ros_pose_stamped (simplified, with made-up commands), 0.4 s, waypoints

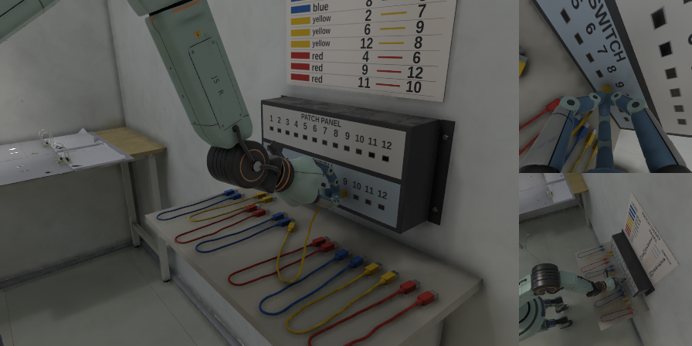R 650 -55 123, 89 3 -45, 25 -85 46, 0, tips 0 -8 146, 2 2 145, -9 3 146. Base. Camera 126 -531 414, 55 76 -34, 80 -59 -3
pose: {position: {x: 0.6495, y: -0.0546, z: 0.1229}, orientation: {x: 0.816, y: 0.237, z: 0.510, w: 0.131}}
gripper: {position: 0.0000}
thumb: {thumb_x: 0.0000, thumb_y: -0.0076, thumb_z: 0.1462}
index: {index_x: 0.0020, index_y: 0.0023, index_z: 0.1450}
middle: {middle_x: -0.0087, middle_y: 0.0029, middle_z: 0.1460}
base: {forward: 0.0000, left: 0.0000, turn_left: 0.000}

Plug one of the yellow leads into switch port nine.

pose: {position: {x: 0.6481, y: -0.0529, z: 0.1201}, orientation: {x: 0.813, y: 0.239, z: 0.514, w: 0.131}}
gripper: {position: 0.0159}
thumb: {thumb_x: 0.0000, thumb_y: -0.0172, thumb_z: 0.1473}
index: {index_x: 0.0137, index_y: 0.0080, index_z: 0.1472}
middle: {middle_x: -0.0135, middle_y: 0.0075, middle_z: 0.1471}
base: {forward: 0.0007, left: 0.0000, turn_left: 0.000}
